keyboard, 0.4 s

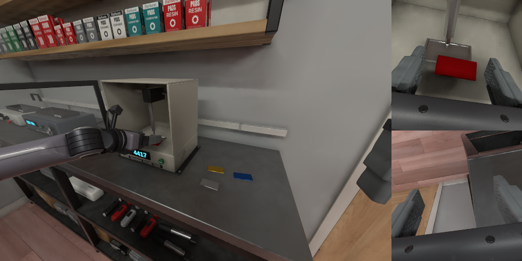R 247 114 88, 0 100 0, -92 0 39, 94. L -182 225 451, 37 36 86, 92 -1 -39, 81. Camera 342, 0 40 92, 100 0 0

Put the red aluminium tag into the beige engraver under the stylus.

L> d1 f2 w1 i1 l1 z3
